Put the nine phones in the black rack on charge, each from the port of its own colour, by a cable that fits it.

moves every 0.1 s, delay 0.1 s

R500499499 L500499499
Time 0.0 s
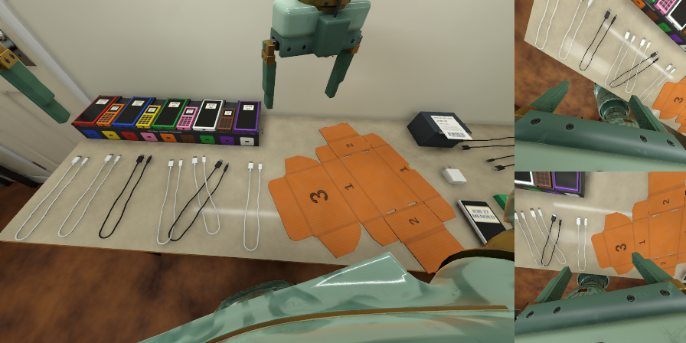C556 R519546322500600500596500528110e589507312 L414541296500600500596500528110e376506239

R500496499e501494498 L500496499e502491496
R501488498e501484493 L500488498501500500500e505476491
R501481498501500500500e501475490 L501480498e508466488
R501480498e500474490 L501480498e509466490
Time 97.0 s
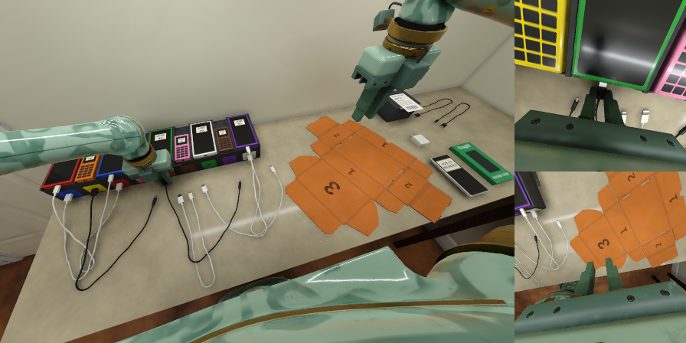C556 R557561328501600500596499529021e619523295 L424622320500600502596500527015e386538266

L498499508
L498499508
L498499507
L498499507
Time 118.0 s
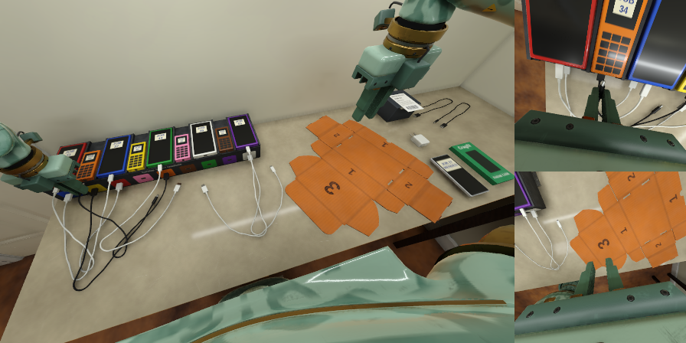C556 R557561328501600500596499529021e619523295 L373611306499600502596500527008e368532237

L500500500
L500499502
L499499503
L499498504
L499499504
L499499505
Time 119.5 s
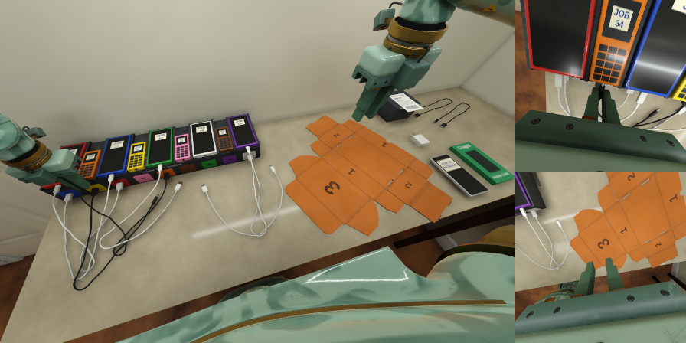C556 R557561328501600500596499529021e619523295 L372611310500600500596500527008e370532242

L498499509
L497499509
L497499509
hold
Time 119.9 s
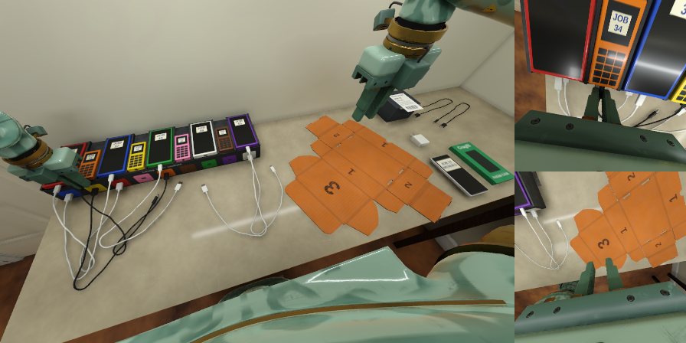C556 R557561328501600500596499529021e619523295 L372611311500600500596500527008e370532243

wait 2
L498499507
L498499508
L497499510
L497499511
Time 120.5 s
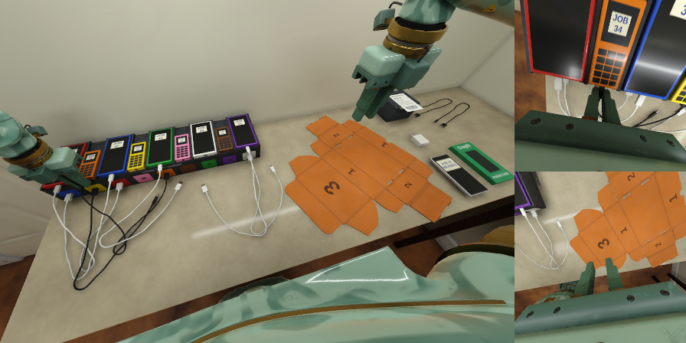C556 R557561328501600500596499529021e619523295 L372611311500600500596500527008e370533244

hold
hold
L497499507
L498499504
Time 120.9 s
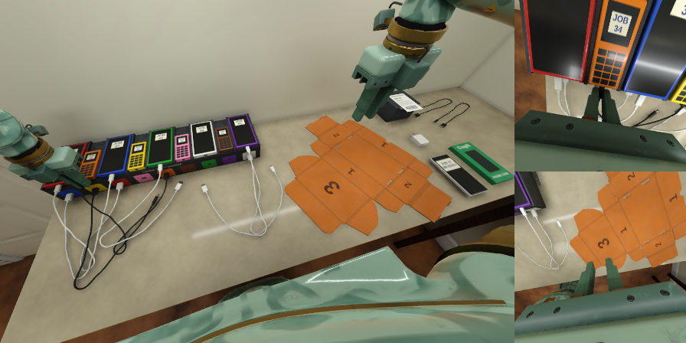C556 R557561328501600500596499529021e619523295 L372611312500600499596500527008e371533245

L499499501
L500499499
L501499499
hold
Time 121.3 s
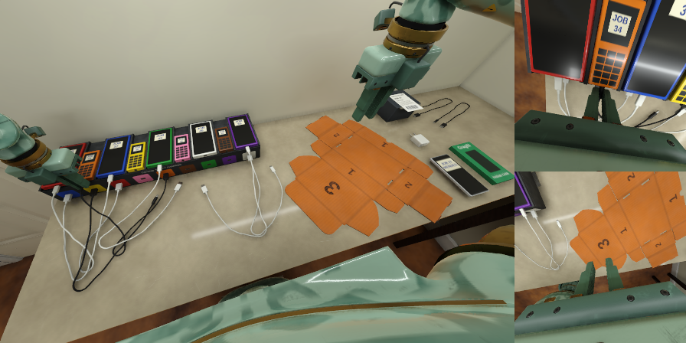C556 R557561328501600500596499529021e619523294 L372611310499600501596500527008e370532242

hold
hold
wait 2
L500499499
hold
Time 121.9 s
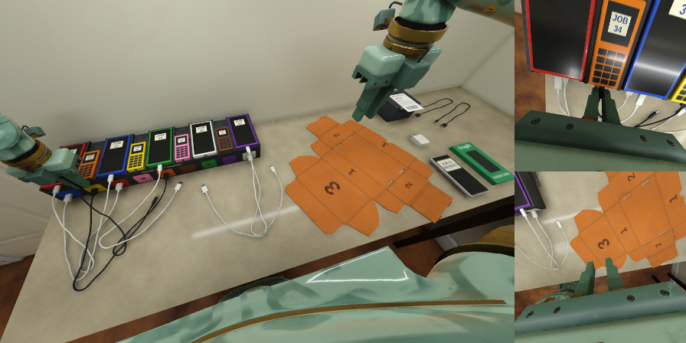C556 R557561328501600500596499529021e619523295 L372611310499600502596500527008e370532241

L499499499
hold
hold
hold
L500499500501500500510
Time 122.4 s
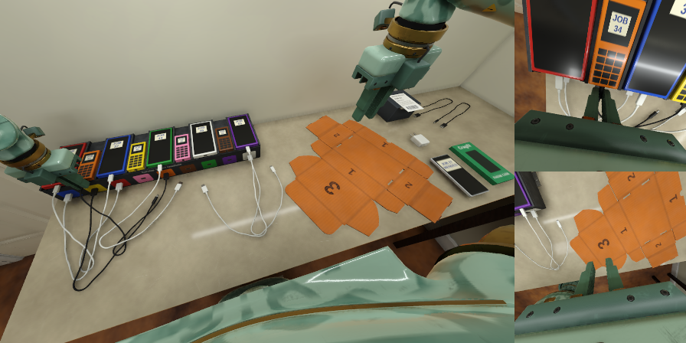C556 R557561328501600500596499529021e619523295 L372611310499600502596500527008e370532241

hold
hold
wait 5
L501500500
hold
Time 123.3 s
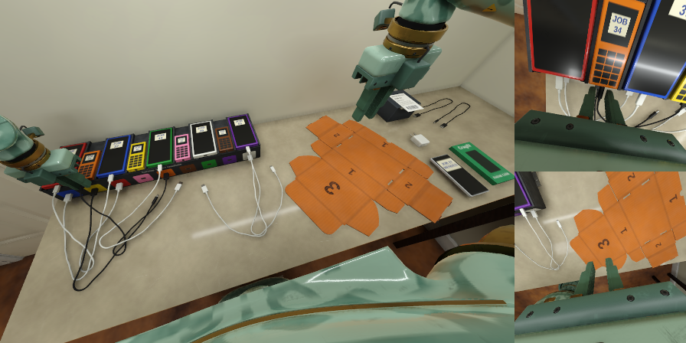C556 R557561328501600500596499529021e619523295 L372611310499600502596500527018e370532241

hold
hold
L500495499500500500506
L501489498
L502481495499500500500
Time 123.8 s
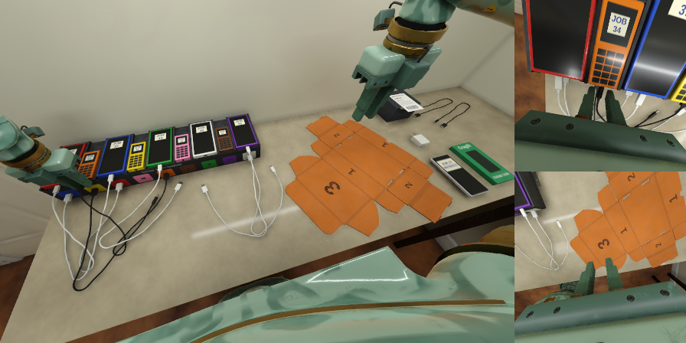C556 R557561328501600500596499529021e619523295 L372610310499600502596500527024e370532241

L504475493
L513473492499499500500
L524476492499499499500e500485496
L540485497
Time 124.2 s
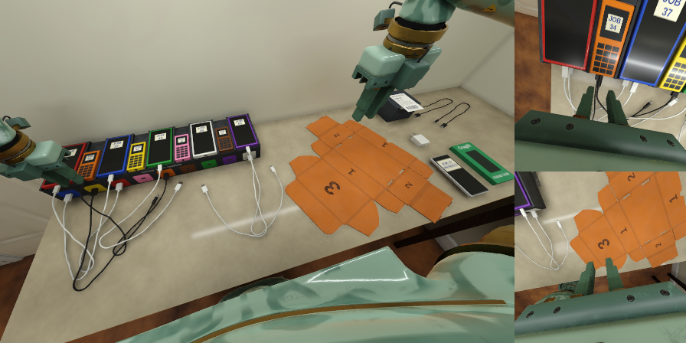C556 R557561328501600500596499529021e619523295 L375601308499600502596500528024e369528238

L552495502498500500500
L559501506498499500500
L562503508
L563504509
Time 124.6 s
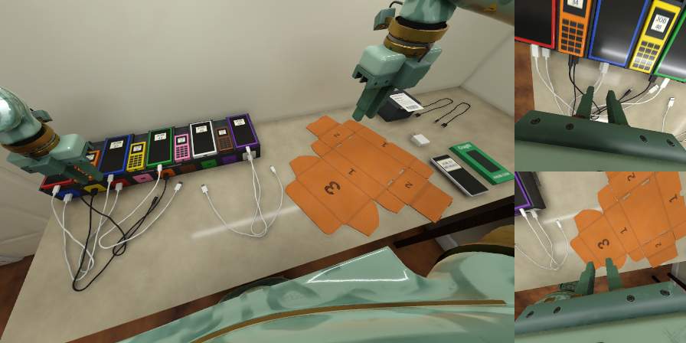C556 R557561328501600500596499529021e619523295 L394597308499600500596501528024e372524243

L564504508
L563504508500499499500e526491536
L563504509
L562504509501499499500
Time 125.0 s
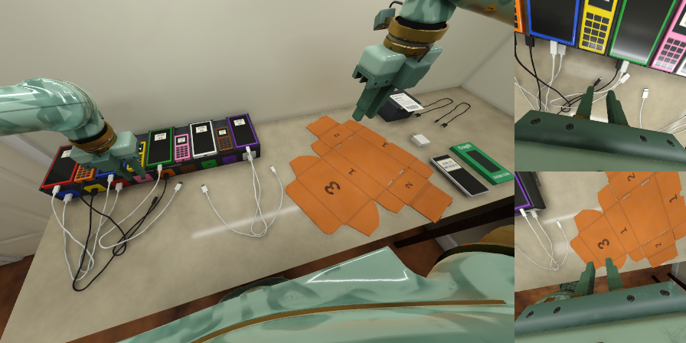C556 R557561328501600500596499529021e619523295 L420599312499600500596501529024e381521258

L560506508501498499500
L552510507500496499500
L543516506500493499500
L530523504501489499500
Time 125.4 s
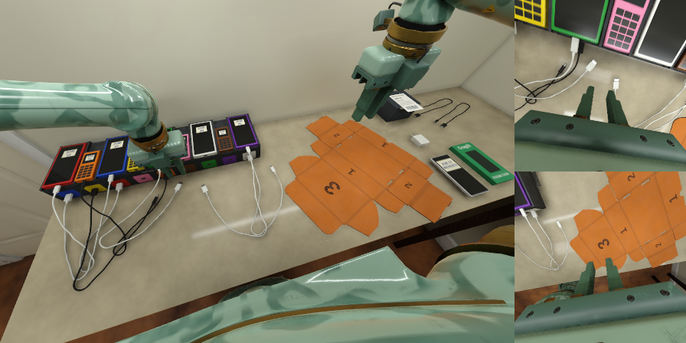C556 R557561328501600500596499529021e619523295 L445602316500600500595501533024e395520273

L519526502501487500500
L510522501500490500500
L505514501500493499500
L502507500
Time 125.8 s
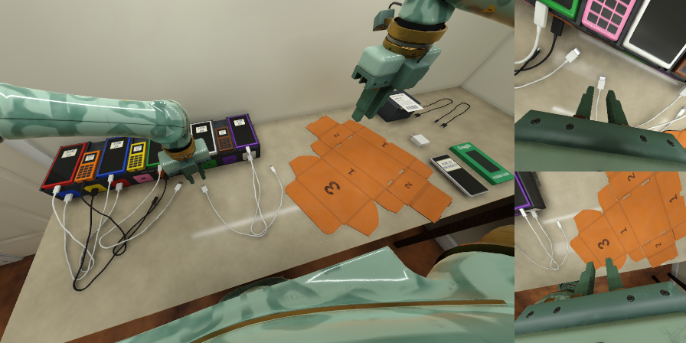C556 R557561328501600500596499529021e619523295 L454612318499600500588501547024e403525279

hold
hold
hold
L501504498
L502509497
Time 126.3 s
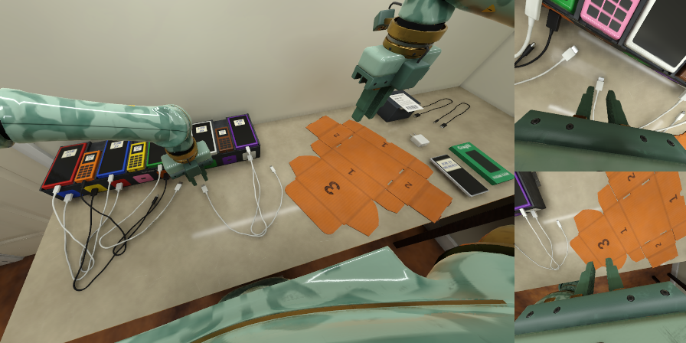C556 R557561328501600500596499529021e619523295 L455614318500600500587500550024e403526280

L503516495500499500500
L503520494
L502520495
L501517497
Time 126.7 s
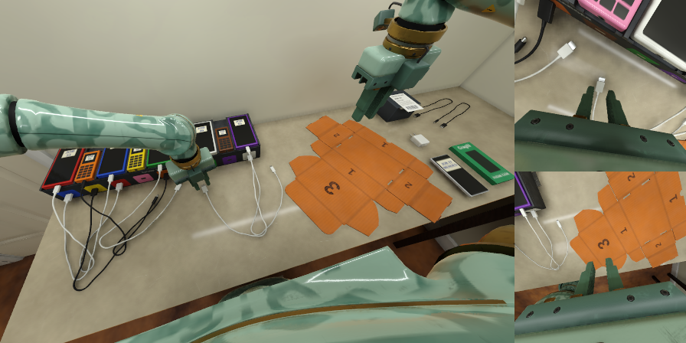C556 R557561328501600500596499529021e619523295 L456620316500600500586500551024e404530280

L501512498
L500508499
hold
hold
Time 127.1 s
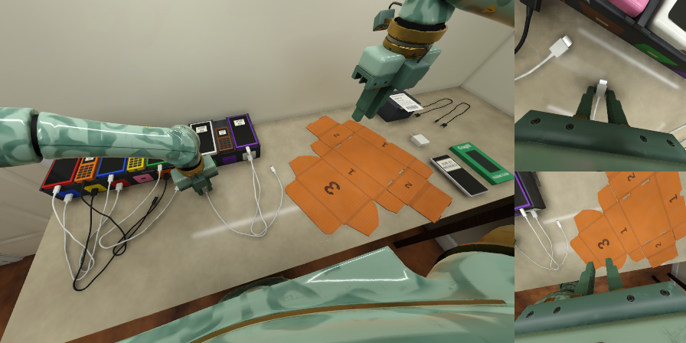C556 R557561328501600500596499529021e619523295 L456626315500600500586500551024e405533281

hold
L500500500500500500490
L500502500
L500505499
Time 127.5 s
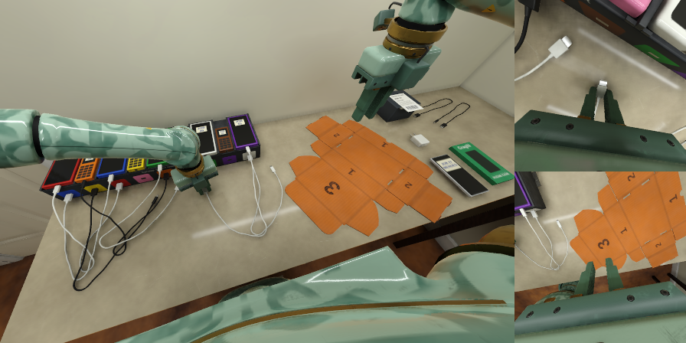C556 R557561328501600500596499529021e619523295 L456626315500600500586500551015e405534281

L500509499
L500509499
hold
hold
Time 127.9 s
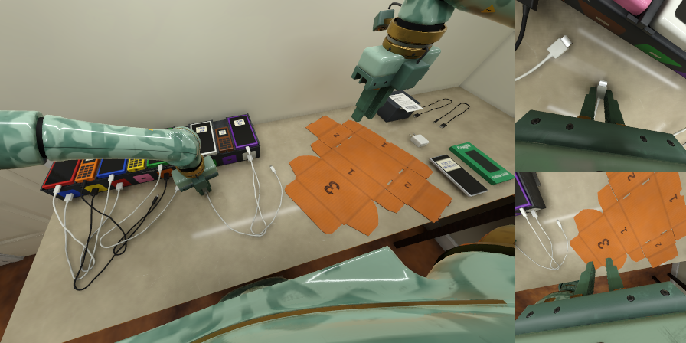C556 R557561328501600500596499529021e619523295 L456627316500600500586500551016e405534282

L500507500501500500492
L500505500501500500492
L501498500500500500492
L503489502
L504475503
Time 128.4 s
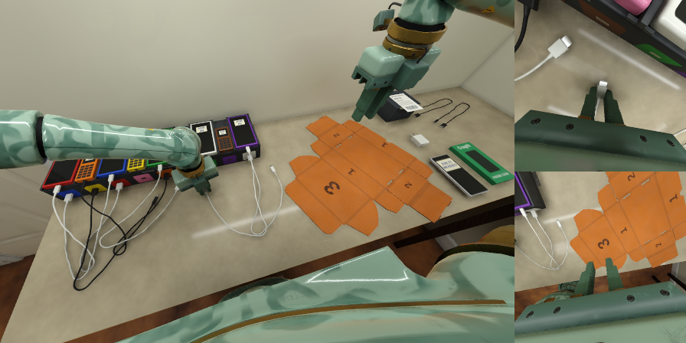C556 R557561328501600500596499529021e619523295 L456627315500600500586500551015e405534281

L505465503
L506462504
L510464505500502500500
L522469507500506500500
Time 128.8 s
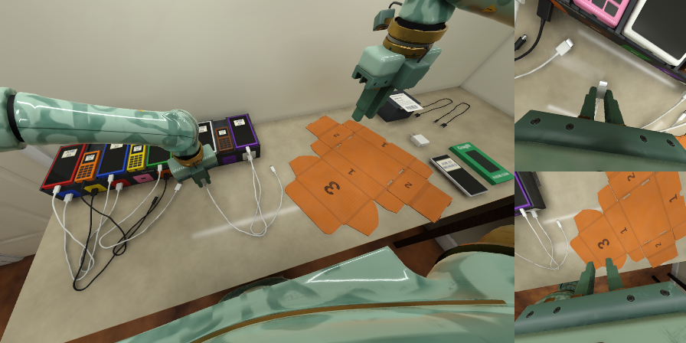C556 R557561328501600500596499529021e619523295 L458614317500600500586500550016e406526281

L534475509500511500500
L542486511500514500500
L543497513500515500500
L531513514501511500500
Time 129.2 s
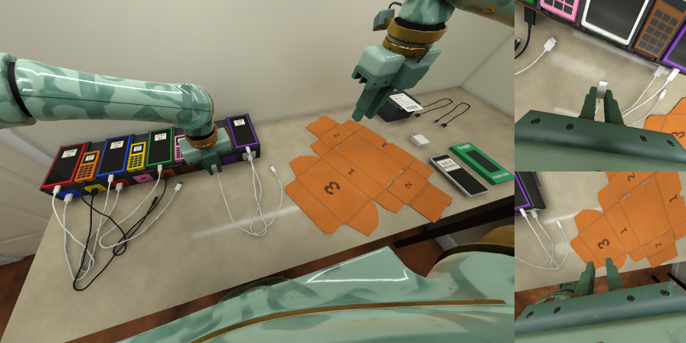C556 R557561328501600500596499529021e619523295 L470604321500600500592500538015e415522284

L516527514502506500500
L503535514502503500500
L497536514502501500500
L496528513
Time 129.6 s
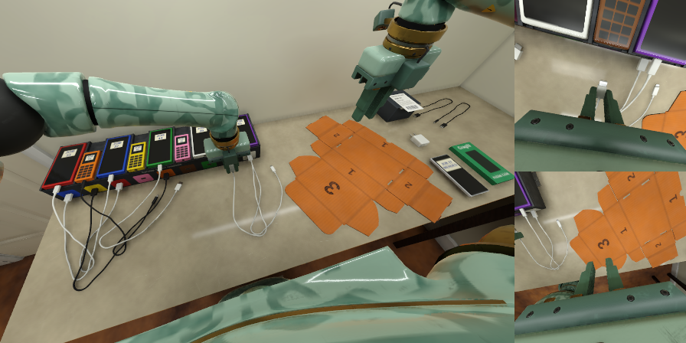C556 R557561328501600500596499529021e619523295 L479613327499600501596500527015e425531289

L496518511
L496508509
L497503507
L498500505
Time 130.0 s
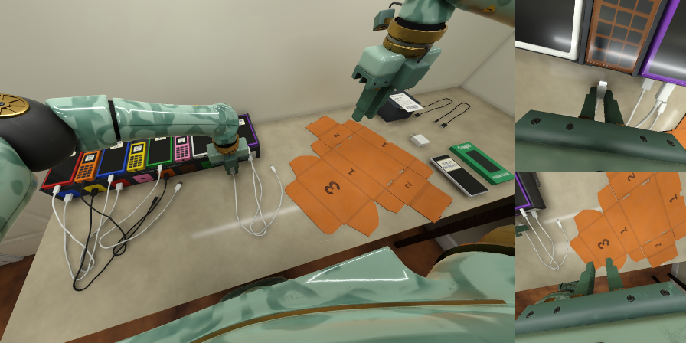C556 R557561328501600500596499529021e619523295 L477622332500600502596500527015e427538289

L499500505
L499500504
hold
L499499501
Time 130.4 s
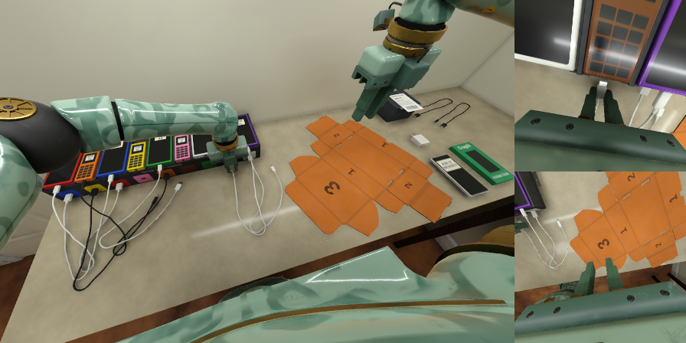C556 R557561328501600500596499529021e619523295 L477622334500600502596500527015e427539289

L500499500
hold
hold
L499499501
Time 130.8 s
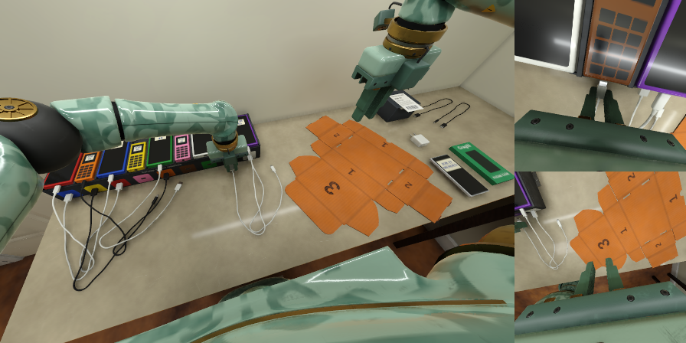C556 R557561328501600500596499529021e619523295 L477622334500600502596500527015e427539289

L498499503
L498499505
L497499507
L497499508
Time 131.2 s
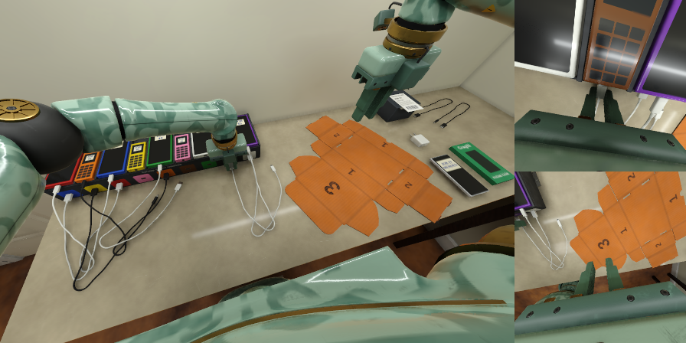C556 R557561328501600500596499529021e619523295 L476622336500600502596500527015e428539289

L497499507
L498499507501500500500
L498499507
hold
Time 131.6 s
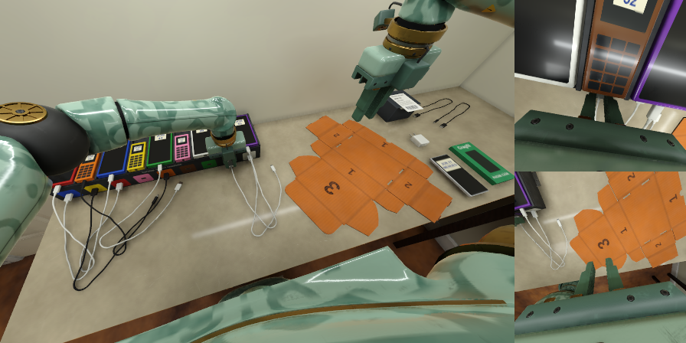C556 R557561328501600500596499529021e619523295 L475622338500600501596500527015e429541290

hold
L498499505
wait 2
L498499506
L498499507
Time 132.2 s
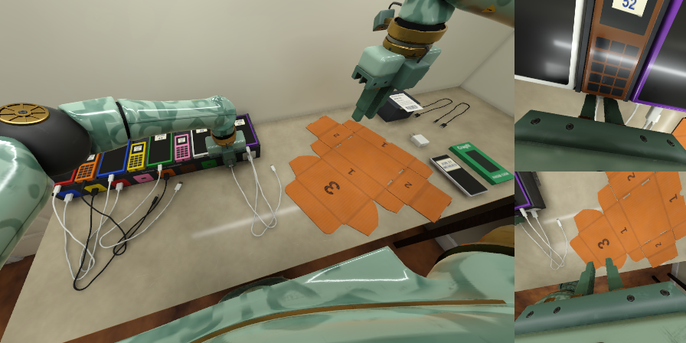C556 R557561328501600500596499529021e619523295 L475622339500600501596500527015e429541290

L497499509
L497499510
hold
hold
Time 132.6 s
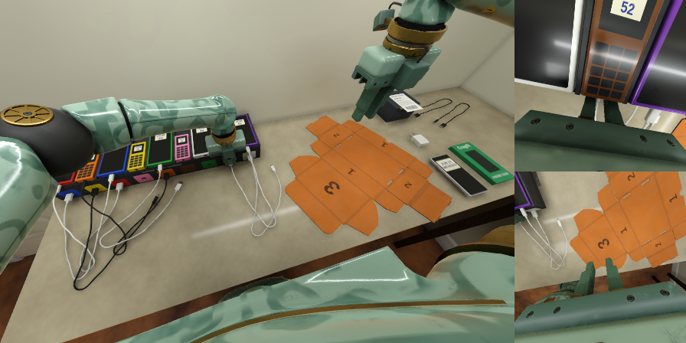C556 R557561328501600500596499529021e619523295 L475622340500600500596500527015e430541290

L498499507
hold
L498499506
L498499505
L499499502
L499499500
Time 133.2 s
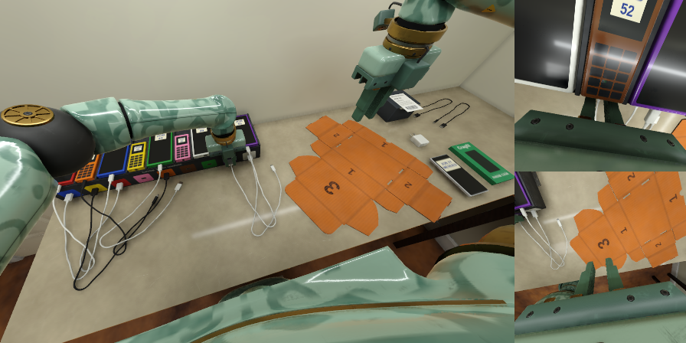C556 R557561328501600500596499529021e619523295 L475622340500600500596500527015e430541290

L500499499e499494501
L500499498
hold
hold
